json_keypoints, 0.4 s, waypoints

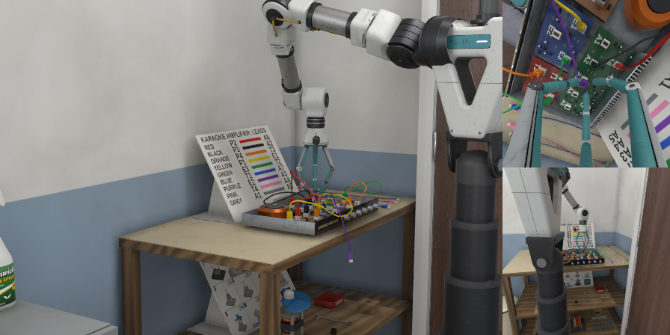R -58 -631 920, 0 0 -100, 27 -96 0, 30, tips 0 -21 200, 19 11 199, -18 10 199. Base. Camera 1645 1029 1345, -65 -75 -15, -76 65 0
{"arm": {"points": [-58.1, -631.1, 1039.7, -65.0, -607.1, 919.7, -51.4, -655.2, 919.7], "thumb": [0.0, -21.5, 199.6], "index": [18.8, 11.0, 199.5], "middle": [-18.2, 10.3, 199.4]}, "base": [0.0, 0.0, 0.000]}

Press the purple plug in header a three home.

{"arm": {"points": [-59.2, -631.2, 1056.1, -57.2, -606.1, 936.1, -61.5, -655.7, 936.0], "index": [19.0, 11.2, 199.6], "middle": [-17.6, 10.0, 199.0]}, "base": [0.1, 0.0, 0.000]}
